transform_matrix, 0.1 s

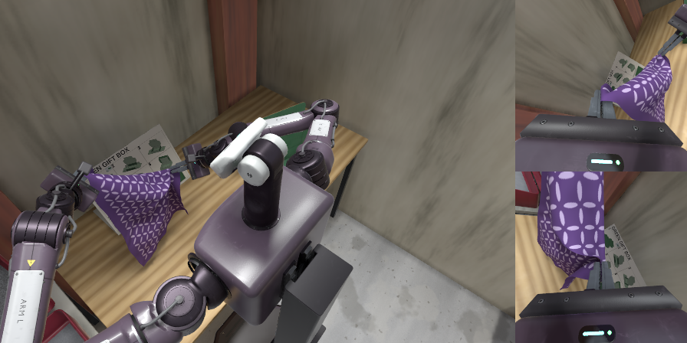R 505 -98 1186, 71 47 -53, 70 -35 63, 2. L 524 161 1386, 71 -53 -47, -67 -30 -68, 2. Base. Camera -177 302 2073, 40 -50 -77, -77 -64 1
right matrix: -0.106 0.697 0.709 0.505 0.814 -0.349 0.465 -0.098 0.572 0.626 -0.530 1.186; gripper: 0.002
left matrix: -0.221 -0.674 0.705 0.524 -0.790 -0.300 -0.534 0.161 0.572 -0.675 -0.466 1.386; gripper: 0.002
base: 0.000 0.000 0.000

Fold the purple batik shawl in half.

right matrix: -0.135 0.710 0.692 0.502 0.810 -0.323 0.490 -0.085 0.571 0.626 -0.531 1.166; gripper: 0.004
left matrix: -0.275 -0.693 0.666 0.522 -0.773 -0.253 -0.582 0.144 0.572 -0.675 -0.466 1.404; gripper: 0.000
